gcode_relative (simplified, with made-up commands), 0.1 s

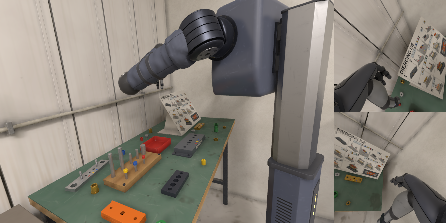R 378 -447 1213, 0 0 -100, 100 0 0, 96, tips 15 -12 123, 21 106 124, 4 106 125, -13 107 122, -28 104 102. L 577 23 1152, 0 0 -100, -96 26 0, 35, tips 15 -10 125, 15 -77 125, 6 -44 74, -10 -40 66, -21 -39 59. Base. Camera -240 598 1206, 78 -59 -21, -62 -78 -8

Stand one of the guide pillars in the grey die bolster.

T2 G91 G1 X-11.5 Y20.0 Z-8.7 A-0.1 B0.2 C-4.2 S23.7
T2 M100 (thumb) 0.0 -2.8 0.0
T2 M100 (index) 0.0 -2.0 -0.2
